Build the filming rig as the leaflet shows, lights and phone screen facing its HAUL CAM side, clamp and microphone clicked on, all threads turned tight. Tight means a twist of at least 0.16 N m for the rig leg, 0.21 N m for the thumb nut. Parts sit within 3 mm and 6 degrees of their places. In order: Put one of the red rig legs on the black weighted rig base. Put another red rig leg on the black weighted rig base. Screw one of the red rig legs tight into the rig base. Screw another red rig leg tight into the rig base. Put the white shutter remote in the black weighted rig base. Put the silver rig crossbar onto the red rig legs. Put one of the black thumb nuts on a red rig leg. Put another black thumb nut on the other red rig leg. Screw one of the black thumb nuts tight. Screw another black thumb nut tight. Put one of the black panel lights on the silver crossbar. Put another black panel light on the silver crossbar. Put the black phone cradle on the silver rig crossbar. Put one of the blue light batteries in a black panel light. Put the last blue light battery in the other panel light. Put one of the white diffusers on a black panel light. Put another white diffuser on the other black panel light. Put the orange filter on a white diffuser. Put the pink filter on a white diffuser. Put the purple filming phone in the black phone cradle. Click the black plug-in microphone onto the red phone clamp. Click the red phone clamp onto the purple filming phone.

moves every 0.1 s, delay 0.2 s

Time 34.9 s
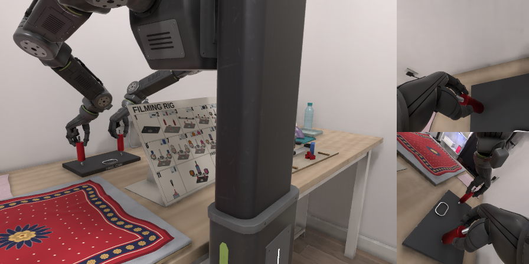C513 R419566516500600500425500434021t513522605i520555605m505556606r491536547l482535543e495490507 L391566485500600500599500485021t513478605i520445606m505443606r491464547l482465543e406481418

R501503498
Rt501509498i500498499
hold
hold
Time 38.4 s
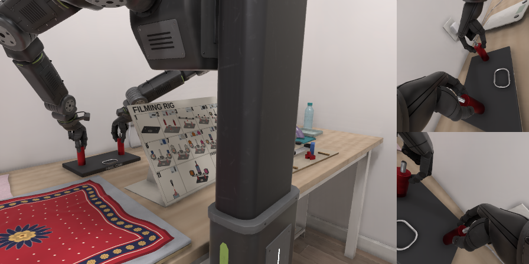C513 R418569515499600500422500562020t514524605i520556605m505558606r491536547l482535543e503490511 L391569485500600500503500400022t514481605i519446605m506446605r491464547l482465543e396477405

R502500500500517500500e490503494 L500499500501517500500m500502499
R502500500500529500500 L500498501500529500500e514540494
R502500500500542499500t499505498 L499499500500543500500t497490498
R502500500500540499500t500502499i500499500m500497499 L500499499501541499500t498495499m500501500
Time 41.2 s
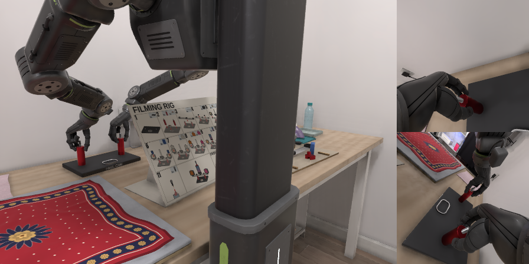C513 R418569516500600500420500440023t514520604i520555606m505555606r491533555l482533550e499493508 L391569485500600500598500478023t512480604i520446605m505444605r492467556l482467550e407500406

R501498497499537502500t502510498i499496499m500495498l501500498 L500499498500537500500t499492498i500502499m500503499l500500498
R500498498499531502500r500500498l501501498 L499499498500532500500t498492498i500503499r500500498l501500498
R501498497499529501500r500500498l501501498e489472504 L499499498501530500500t498491498m500504499r500500498
R501499496499531500500m500494498r500500498l500500498 L499499499501532499500r500500498l501500498
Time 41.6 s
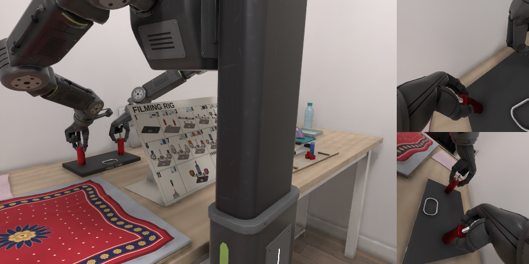C513 R419570516501600501401501484021t512523604i520556605m505557606r491533553l482533548e503484514 L392569485500600499577500436020t514478604i520446605m505443605r492467553l482467547e401496399

R501499496499535500500r500500498l500500498 L499499499500536499500t497491498r500500498l500500498
R501499497500539501500 L499499499500539499500r500500498
R500498499501541501500t504508498r500501498l500501498 L499499498500540500500i500501500r500500498l500499498
R500498500501541501500 L499499498501540500500
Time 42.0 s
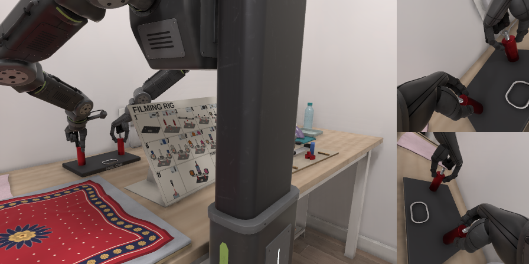C513 R419570515501600499402501519021t511523604i520556605m505558606r492533550l482533545e504484514 L392569485500600499548499412020t514478605i520447604m505444605r492467550l483467545e398492396

R500498500501540501500e494519490 L497498499501539500500
R501498500500540501500t503507499m500491497r500501498l500501499 L497498500501538500500t497491498r500499499l500499499
R501499500500543500500 L497498501501541501500
R501499499500549500500 L497498501502548500500t495491498
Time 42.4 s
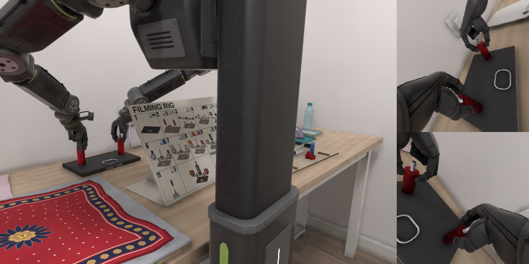C513 R419569515500600500420500559021t513524604i520556605m505558606r492534549l482534544e504491511 L392569484500600498505498400020t514478605i520447605m505444605r492467549l482466543e396487398

R501499499500549499500t500505499i500497500m499494498 L498498500502549499500t496493498m500501499
R501499498501536499500t499501500i500499500m500499500 L500498500503536498500t499498500i500501500m500500499
R502499498501514499500t500499500i500501500m500501500r500500501e490502492 L501499500502514499500t499500500i500501500m500498501
R503499499501486499500t500499500i500502500m500502500 L501499500501485500500t500501500i499500500m500498501
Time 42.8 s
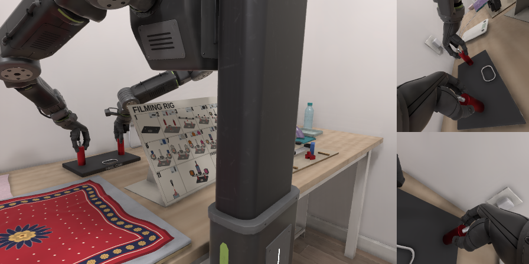C513 R418569516499600500459500591021t514523605i520557605m505558606r492535547l482535543e497496505 L391569484499600498456498410022t515479605i521445605m505445604r492466548l482465543e402494403

R503499499500465500500t501498500i500502500m500502500 L501499500500464501500t500501499i499499499m500497500
R503499499500455500500t500497500i500503500m500502500e522486520 L501498499500454500500t500501500i500498500m500497500
R502499500500454500500t500496500r500499501l500500501 L503498498501454500500t500503500i500497500m500497500e484477490
R502499500500456500500t499497500m500501499r500498502l500500502 L504499498502457499500e492490492
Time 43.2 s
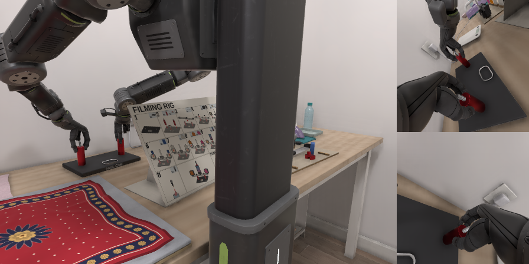C513 R418569515500600500447499585025t514522605i520559605m505561606r492535548l482535543e501493509 L390569485499600498470498405026t514481605i520444605m505442605r492466548l482465543e398492399

R502499500499458500500m500500499r500499505l500499503 L504499499502458499500t500501500i500497500r500500502l500501501e500508490
R502499500499458500500l501498505 L503499500502458499500t499500500m500499500r500499504l500502505e506521490
R502499499499457500500 L500498500501456500500r500500504l500501504
R502499500499458500500r500500503e486474504 L499498500501457501500t499499499
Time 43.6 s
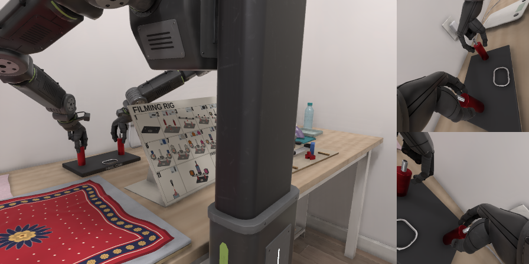C513 R419569515500600500412500548030t513518605i520561605m505562606r492533552l482534546e505487513 L391570484500600498518498402031t514484605i520440605m505440605r492466549l482466544e397491395

R500498502500462500500r500500502l500500501e486482500 L499498500501460501500r500500502l500500501
R499497503501467501500m500499500l500500501 L499498500501464501500t499499500i499499500l500500501
R498496502501470502500 L500499499500468501500r500500502l500500501
R500497499500470501500e510534491 L500500498500469501500l500500501
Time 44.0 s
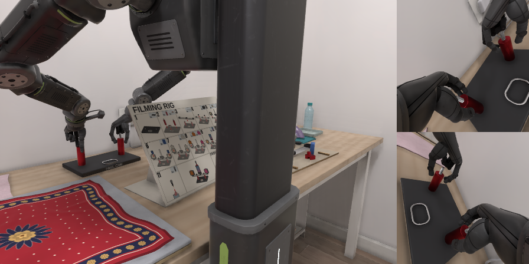C513 R419570515501600500400501504030t513518605i520561605m505562606r492533555l482533549e502481514 L391569485501600500561499420031t513483604i520440605m505439605r492466553l482467547e400497396

R501498499499464500500t500506500i500495500m500495500 L501500499499464501500t500495500i500505500m500505500r500500502l501500502
R502500500500452500500m500494500 L501500499499452500500t500494500
R502500498499450501500t500506500i500495500m500494500 L501500499499451500500t500497500i500505500m500505500l500500501e528508536
R501499496499463502500t499502499i500499500m500499499 L500500498499464500500i500503500
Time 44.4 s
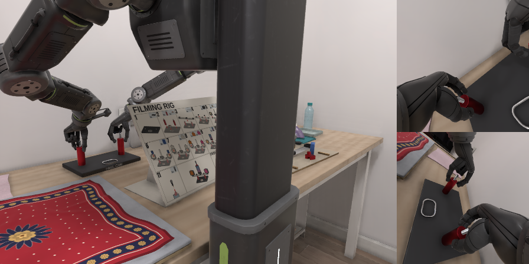C513 R419569516501600501405502468025t513520605i520558605m505558606r492534555l482533550e503492510 L391569485500600501586500449027t512481605i520441605m505442605r492466555l482467549e406501401

R501499496499491501500t499506498i499497499m500498498r500500499 L501500498499491501500t501494498m500502499r500500499
R501499498501524500500t500511497i499496499m500496498r500500497l500500498 L501500498499524500500t501489497i500503499m500504498r500500497l500500498
R501499498501545499500m500497499l501500498 L501499498500544500500l501500498
R501498498500549501500t501509498l501500498e523478522 L500499497500548500500m500505498r500500498e476489471
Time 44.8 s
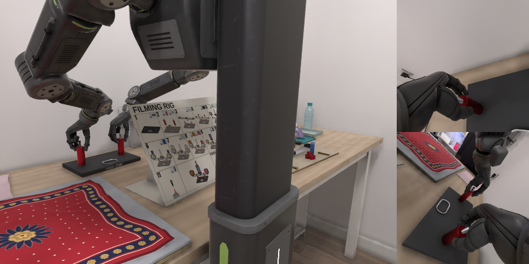C513 R419570516500600500421500438022t513521605i520556605m505556605r492534555l482533550e499494507 L391569485500600500598500479022t512479604i520445605m505443605r492466555l482467550e409502406

R501498498500544502500m500496499r500500498l501500498 L500499498500544500500r499500498l501500498
R501499498499538502500r500500498e501475511 L499499498500539500500t498492498r499500498
R502499497499537501500r500500498l500500498 L499499498500539500500r500500498l500500498
R501499496499541501500r500500498l500500498 L499499498500542499500
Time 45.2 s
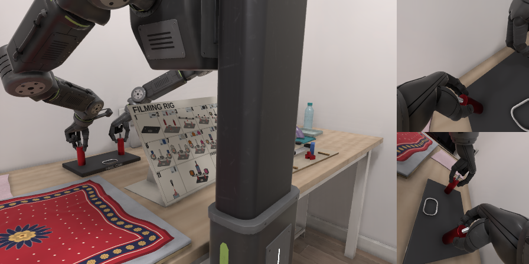C513 R419569516501600501401501486021t513522604i520556605m506557605r492534551l483533547e504486514 L392569485500600499575500434020t514478604i520446605m505444605r492466552l483467547e402499397

R500499497500545501500 L499499498500546499500t497491498r500500498l500500498e486477497
R500498499500548501500 L499499498501547499500
R500498500501547501500t503507499i499496499m499492498r500501498l500501499 L498498499501545500500
R501499500501545501500 L497498499501543500500t497492498r500499498l500499499
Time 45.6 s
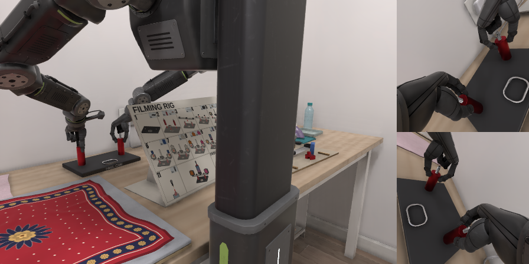C513 R419569515501600500405501531021t512524604i520556605m506559606r492533549l482533545e507490513 L392570484500600498536498407020t514478604i520446605m505444604r492466550l482467545e397492395

R501499500501545501500 L496498500501543500500
R501499500500549500500e476513481 L497498501501547500500
R501499499500552500500t500505499m500494498r499501500l500501499 L498498501502551499500t495493498m500504499r500499499
R501499499500541499500t500502499i500498499m500498499r500501500 L499498501503541498500t497497500i500501500m500501500
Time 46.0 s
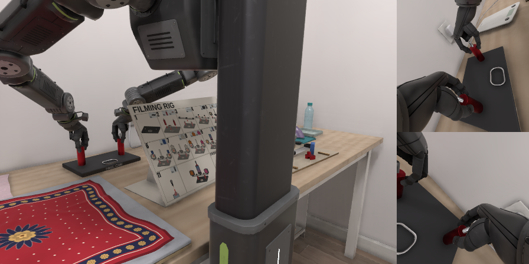C513 R419569515499600500432500573021t514524605i520556605m505558606r492534548l482534544e504497508 L391569484499600497487497401020t515478604i520446605m505444604r492465548l482466544e398492398

R502499499501525499500t499500500i500501500m500501500r500499500l500499500 L501498500503525498500t499500500i500501500m500499500r500500501
Rt500499500m500501500r500499500l500499501 Lt501500500i500500499m500498500r500501501
Rt500498500i500502500m500502500 Lt501501499i500499499m500497500
Rt500498500i500502500m500502500 Lt500501499i500498499m500496500
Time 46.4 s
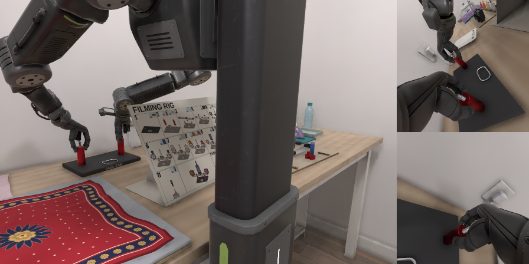C513 R418569516499600500468500595023t513523605i520557605m505559606r492534548l482534543e497499503 L391569485500600500448500415023t515480605i521444605m505444604r492465548l482466544e403495404

Rt500496500i500504500m500503500 Lt500501499i500498500
Lt500501500
Rt500497500i500501500m500501500r500500501l501500501
Rm500499500r500500503l500500501
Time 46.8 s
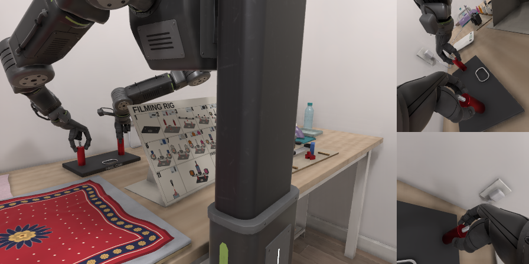C513 R419569516500600500470500595029t513520605i520561606m505562606r492534548l482534544e497499503 L391569485500600500447500415028t515482604i521442604m505440604r492466548l482466544e403496404

Rt499499500m500499499r500499503l500499504 Li500498500r500500501l500500501
Rm500499499r500500505 L502498499t499500501i499498501m500499501r500501503
Rl501499503 Li499498501r500501503l500501504
Lt498500500r500501503
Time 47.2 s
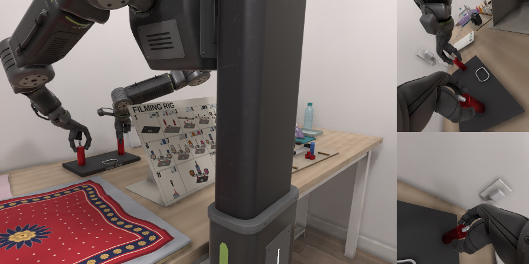C513 R419569516500600500470500595031t513518605i520561605m505562605r492533552l482533547e497499503 L391569485500600500447500415030t514483604i520440605m505440605r492466550l482466544e403496404

Rr500500502l500500501
Rl500500501 Lr500500502l500500501
Rl500500501 Ll500500501
hold
R501499499500493500500 L501499499500493500500r500499502l501500501
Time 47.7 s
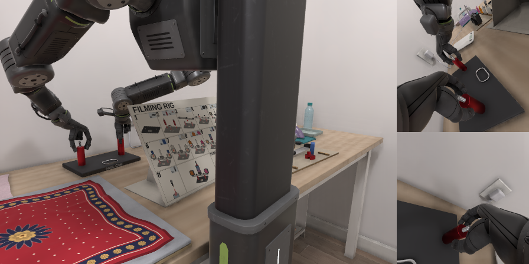C513 R419569516500600500470500595031t513518605i520561605m505561605r492533555l482533550e497499503 L391569485500600500447500415031t513483604i520439605m505439605r492467553l482467548e403495404

R501499499500477500500e512494511 L500499499499477501500
R501499500500461500500 L500499498499461501500
R501499499500454500500 L501499498500454501500l500500501e479475483
R502499499499454501500e520485519 L503498498502454500500e484476490
R501499499499456501500 L505498499502458499500e493492492
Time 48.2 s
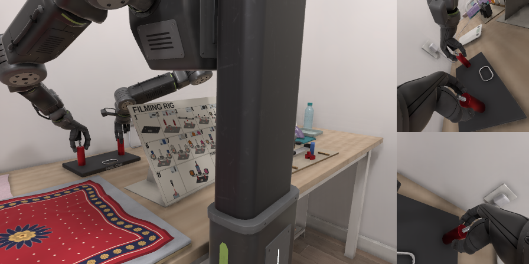C513 R419569516501600501446500584031t513518605i520561605m505561605r492533555l482533550e503496508 L390569484499600498472498404031t513483604i520439605m505439605r492466555l482467549e398492398

R501499500499457501500 L505499499502458498500e501511490
R501499499500456500500 L503499500501456499500
R502499499499455500500 L499498500501454501500
R501498499499456500500 L498497500501455501500
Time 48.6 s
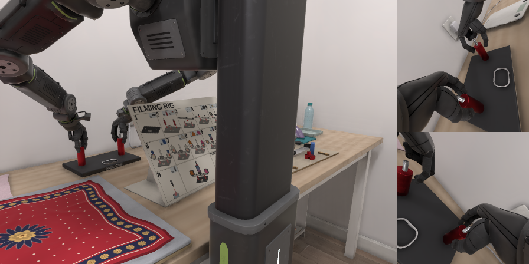C513 R419570515501600500412500547031t513518605i520561605m505561605r492533555l482533550e507490513 L392569484501600498520498402031t513483604i520439605m505439605r492466555l482467550e397492395

R500497502500461501500 L499498500501459501500
R498496502501465502500 L500499500501463501500
R499496501501467502500 L500500499500465501500
R500497499500465501500t500504500i500496500m500497500 L501500499500464501500t500497500i500504500m500503500
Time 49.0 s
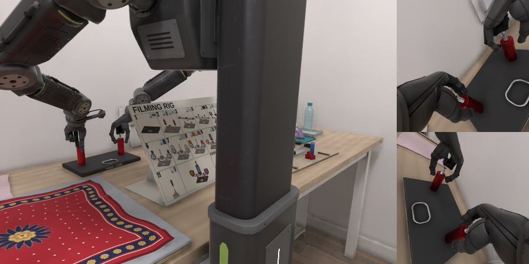C513 R419570515502600500400502501031t513518605i520561605m505562605r492533555l482533550e503484514 L391569485501600500563499423031t513483604i520439605m505439605r492466555l482467550e401498396

R501499500499454500500t500506500i500494500m500495500 L501500498499454501500t500495500i500505500m500505500e523510529
R501499499499448501500i500494500 L501500498499448501500t500495500i500506500m500505500
R500500498498458502500t500505500i500495500m500495500 L501500496499458501500t500495500i500505500m500505500
R500500499498480502500t500500499i500499499m500495500 L501500494499481501500t500498499i500501499m500501499
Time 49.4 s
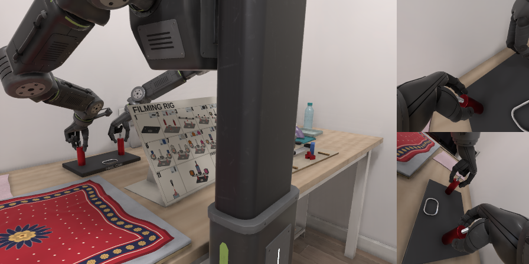C513 R419569516502600501409502459024t513521605i520557606m505558605r492533555l482533550e500492509 L391569485501600501591500457024t513480605i520443606m505442605r492466555l482467550e407502403

R499500500500514500500t500505499i499497499m500499500 L501500494499515500500t501494498i500502499m500503498r500500499l500500499
R500499500501540499500t500511497i499495499m500499499r500500498l500501498 L501500495499540500500t501492498i499504499m499505498r500500497l500500498e478492474
R501498498501549500500t500509498i499496499m500500499l501500498 L501499496499548500500i499505499l501500498e475488471
R501498497500545502500i499494499m500499499r500500497l501500498 L501499497499545500500r500500498l501500498e479487476
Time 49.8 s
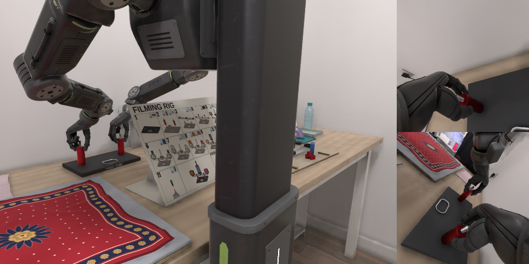C513 R418570517501600500417500444022t513522605i520557606m505555605r492533555l482533550e500493508 L391569484500600500596500472022t514478604i520444605m506443605r492466555l482467549e407502402

R501498496499539502500l500500498e504475513 L500500497500539499500t498494498i499506498r500500498l501500498
R501498496499536501500t502509498i499493498m500498499r500500498l500500498e498480508 L500500497500537499500t497495499m500506498r500500498l500500498
R501499496498537501500r500500498l500500498e502495503 L500500497500538499500r499500498l500500498
R500499496499539501500i499495499r500500498e506511498 L501500497500540499500
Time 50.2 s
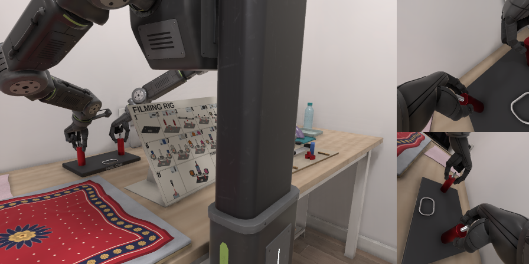C513 R418570517501600500400501492021t511522604i520556606m505555604r492533552l482533547e504485514 L392569484500600500571500429021t514477604i520444605m505443605r492466552l483467547e401498395

R500498497500542501500t504509498r500500498l500501498e506521494 L501500497500542499500t498494499r500500498l500500498
R499498498500543501500 L500499496500543499500
R499498498501544501500t506509498i499494498r500501498 L499499496500543500500
R499498498500544500500 L498499497500542500500t501494499r500499499l500499499
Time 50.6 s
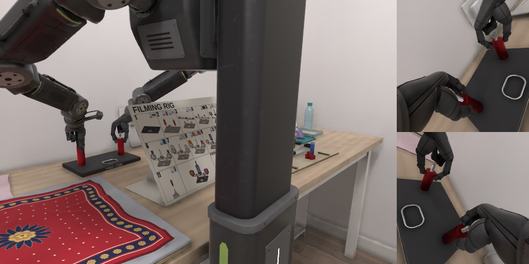C513 R419570516500600499406501535020t510523604i520556606m505555604r492533550l482534544e506490513 L392569484500600499532499405021t512477604i519445605m505443605r492466549l482467544e397492394

R499498498500546500500 L498499498500544500500
R499498498500550500500t507510498i499495499r499501499l500501499e475515479 L498499498501548500500
R499498498501551499500t505508499i500497500m500499500 L499499498501550499500t499496499i500504499m500504499r500499499
R499498498501538499500t501503500i500499500r501500500l501500500 L500499498502538498500t499498500i500501500m500501500r500500499
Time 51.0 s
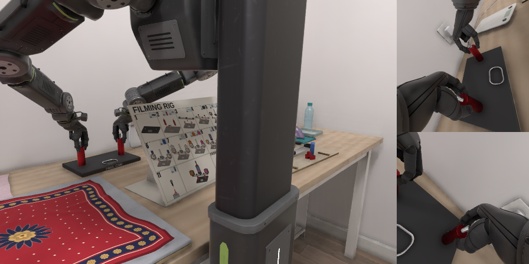C513 R419570517499600498434501575021t511522604i520555605m505555604r492534548l482534544e503496508 L392569484499600497484497401021t513477604i520444605m505443605r492465548l482466543e398492397

R499498498501518499500t499500500i500501500m500501500r501499501l500499501 L500499499502519498500t499500500i499500500m500499500r500501500
R500499499500491499500t499499500i500502500m500501500 L500499499501490499500t499501500i499499500m500498500r500501501
R501500498500468500500t501499500i500503500m500502500e516491514 L500499499500467500500t499502500i500499500m500498500e485488482
R502500499500456500500t501498500i500503500m500502500 L501499498500455501500t499503500i500498500m500497500
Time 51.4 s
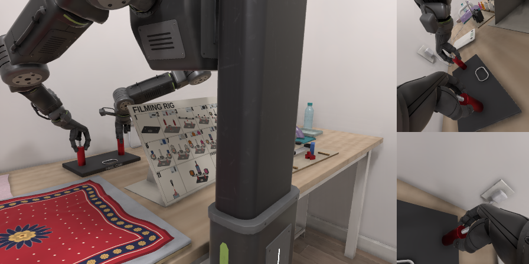C513 R418569516499600499466500594023t510520605i520556606m505556605r492534548l482534544e498498504 L391569483500600499449499414023t514478605i520443605m505442605r492466548l482466543e402495401

R503499499500454500500t501497500i500503500m500503500 L502498498501454500500
R503499500500456500500m500502500 L504499498502457499500m500499500e491487492
R502499500500458500500t501499500i500502500r500500502l500500501 L504499499502458499500i500500499e500509489
R502499500500458500500m500501500r499500503l500500503 L503499500501458500500
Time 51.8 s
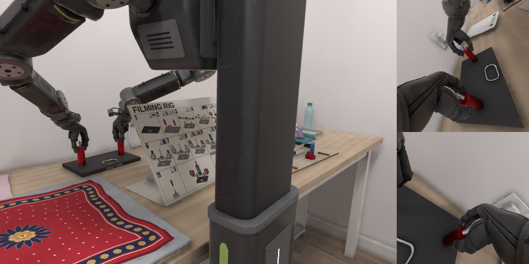C513 R418570516500600500428500570029t511517605i520560606m505559605r492534549l482534544e505493510 L391569483499600498493498400029t513481605i520440606m505439606r492466548l482466543e396488396

R502500499500458500500t501501500r499499503 L500498500501457501500
R502499499499458500500m500501501r500500502 L499497500502457501500
R501498501499461501500t501501500r500500502l500500501 L499498500502459501500
R499497503500464502500l500500501 L499499500501462501500t500501500l500500501
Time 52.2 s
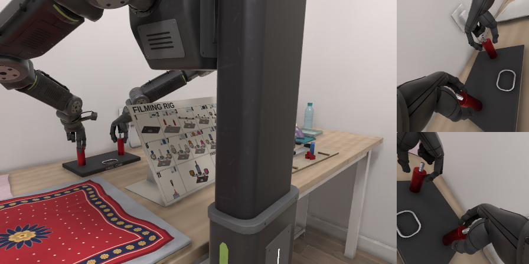C513 R418570516501600500404501528031t512517605i520561606m505560605r492533552l482534547e505487514 L392569483501600498539498408029t513481605i520440605m505438606r492466548l482466543e398495393

R499497502501467502500r500500503l501499503 L500499499500464501500r500500503l500502502
R499498500500467501500t500502500i500498500m501499500 L501499499500466501500t500499500i500499501m501501500r500500506l500501504e514510518
R501498500500460500500t500507500i500494500m501494500 L501500499499459501500t500495500i500503501m501506500r500500506l500501506
R501499500500448500500i500494500 L500500499499448501500
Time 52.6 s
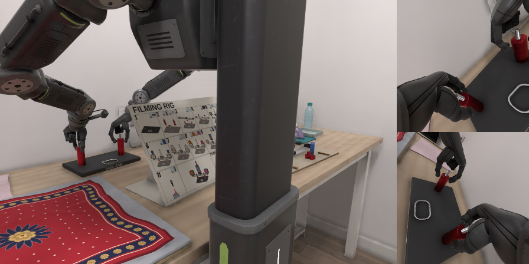C513 R418570516500600500401500487030t512518605i520561606m505561606r492533554l482533549e504488513 L391569484500600500574500432030t513482605i520440605m505439606r492466550l482467545e402500396

R501499497499451502500t500504500i500494500m500494500 L501500499499451500500t500495500i500506500m500506500
R501499496498466502500t500504499i499497499m499499499 L502500498499467500500t500499499i500502499m500501499
R502499496499498501500t501508497i499494498m499498498r500500498l500500498 L501500498499498500500t502494498i500502499m499503498l501499499
R502499498501530499500t501510497 L501499498499530500500t503490497i499503499m499505498r500500497l501500498e483493482
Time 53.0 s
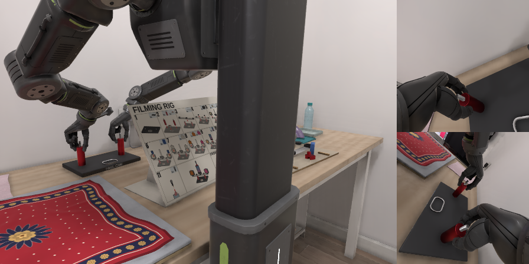C513 R418570517500600500420500440021t512522605i520557606m506554606r492533555l482533550e495495505 L391569484500600500597500477023t512479605i520443606m506443606r492466555l482468550e410503405

R502498498501547499500t501508498i500496499m500500499r500500497l501500498 L501499497500547500500l501500498
R502498497500548501500l501500498 L501499497500548500500t501491498i499504499l500500498
R501498496499542502500t502507498i499494498m500498499r500500498 L501499498500542500500t499492498r499500498l500500498
R501498496499538502500m500498500r500500498l500500498 L501499499500538500500r499500498l500500498e485487484
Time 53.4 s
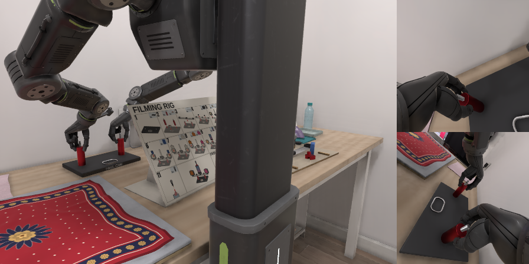C513 R418570517502600501406502465020t511523604i520557606m505555604r492533553l483533548e504491511 L391569484500600499587500451021t514477604i520443605m505444605r492466553l483467548e404501399

R501498496499537501500t503508498i499495499r500500498l500500498e500487505 L501499498500538499500t498493498i500505499r500500498
R501498496499539501500t504509498i499496499r500500498e505504500 L501499498500541499500r500500498l501499498
R500498496500542501500e507519495 L501499498500543499500
R500498497501544501500t506508499r500501498l500501498 L502499498500544499500m501505498r500499498l500499498
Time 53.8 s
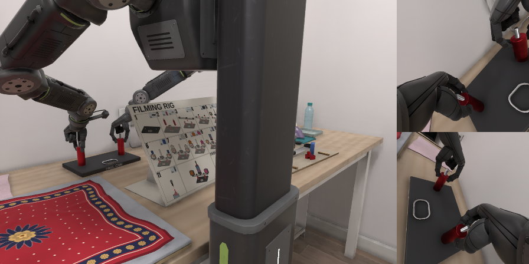C513 R419570517501600499400501508020t510522604i520556605m505554605r492533550l483533545e505486514 L391569484499600499558499418021t513477604i520443605m504444605r492466550l482467546e399496394

R499498498501545501500 L501499497500543499500
R499498498501544501500 L500498498501542499500
R499498497501545500500 L499498499501544499500
R499498497501549500500t506509498r499501499l500501500 L500498499501548499500r500499499l500499499
